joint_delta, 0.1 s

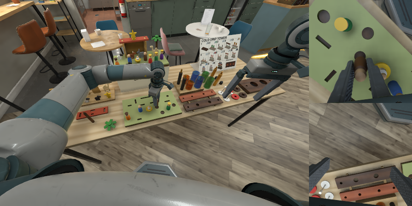R joints 91 65 -74 123 100 -104 59, 479 -354 280, 0 0 -100, 0 100 0, 128. L joints 75 22 -85 103 -104 92 -28, 558 40 75, 0 0 -100, -95 31 0, 27. Torso joints 662. Base. Camera 130 5 639, 60 7 -80, 11 -99 0

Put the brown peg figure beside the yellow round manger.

L488494493494485488502473 B500500500
